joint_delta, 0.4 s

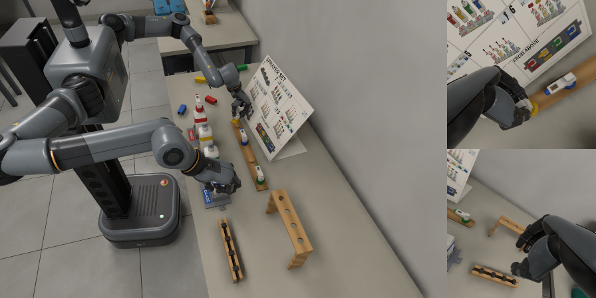R joints 99 129 -100 127 91 -51 20, 470 -469 1084, 0 0 -100, 100 0 0, 28, tips 16 24 123, 26 69 124, 6 69 124, -13 40 66. L joints 70 45 -81 98 60 -74 86, 587 59 862, -31 -7 -95, -92 -20 32, 13, tips 17 -33 123, 25 -62 124, 6 -62 124, -13 -42 57. Torso joints 646. Base. Camera 450 -871 1720, 5 64 -76, 100 -8 0

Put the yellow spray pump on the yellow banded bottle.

R500500500500500499500499t500500500i500500500m500500500r500500500 L551496549605570370677488t503474489i499516494m500514494r500499499 B500500500
